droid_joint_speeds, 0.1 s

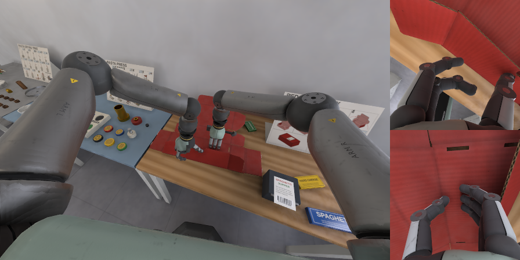R joints 91 6 -114 66 -69 11 -21, 594 -41 21, 0 0 -100, -99 12 0, 21, tips 0 -21 145, 23 17 147, 0 18 147, -23 19 147. L joints 103 17 -123 102 -67 9 -73, 472 121 48, -5 13 -99, 41 -90 -14, 60, tips 0 99 130, 23 6 137, 0 22 97, -23 0 140. Torso joints 696. Base. Camera 122 13 641, 67 9 -74, 14 -99 0

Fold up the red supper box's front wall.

[0.01, 0.01, 0.00, 0.02, 0.00, 0.00, 0.01, 0.81, 0.000, 0.000, 0.000, 0.000, 0.000, 0.000, 0.000, 0.000, 0.000, 0.000, 0.000, 0.000, -0.12, -0.12, -0.03, -0.15, -0.02, 0.00, 0.15, 0.48, 0.000, 0.017, -0.026, 0.000, 0.000, 0.000, 0.000, 0.000, 0.000, 0.000, 0.000, 0.000, -0.002, 0.000, 0.000, 0.00]
